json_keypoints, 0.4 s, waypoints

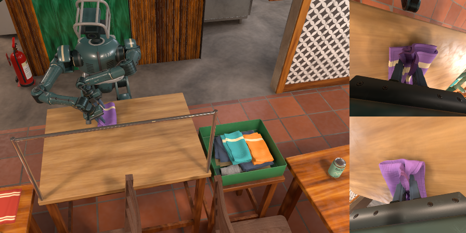R 470 -30 833, -12 41 -90, 0 -91 -42, 9. L 340 -27 834, 13 43 -89, 0 90 44, 21. Base. Camera 1945 79 2242, -70 16 -69, 21 98 1
{"right": {"points": [484.8, -79.7, 941.4, 470.0, -16.9, 839.2, 469.9, -43.5, 827.1]}, "left": {"points": [324.1, -78.9, 940.8, 340.2, -8.8, 842.6, 340.0, -45.4, 824.9]}, "base": [0.0, 0.0, 0.000]}

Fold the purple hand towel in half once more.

{"right": {"points": [485.0, -75.0, 946.9, 470.2, -10.3, 841.8, 470.0, -72.6, 823.5]}, "left": {"points": [323.9, -74.2, 947.7, 339.8, -8.1, 843.8, 339.0, -69.0, 824.6]}}
